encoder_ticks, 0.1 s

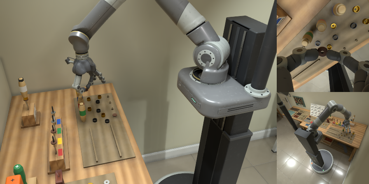R joints 50 42 21 98 -34 50 104, 534 -324 1027, 0 -1 -100, -73 -69 0, 15, tips 0 -21 158, 30 110 168, 0 17 160, -30 110 168. Torso joints 916. Base. Camera 631 819 1721, -26 -80 -54, -95 30 1
2613,2530,2281,3160,1664,2622,3234,15,0,-21,158,30,110,168,0,17,160,-30,110,168,916,0,0,2048

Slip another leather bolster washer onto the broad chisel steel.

2563,2525,2289,3137,1661,2658,3267,0,0,-18,157,30,110,167,0,14,159,-30,111,168,916,0,0,2048
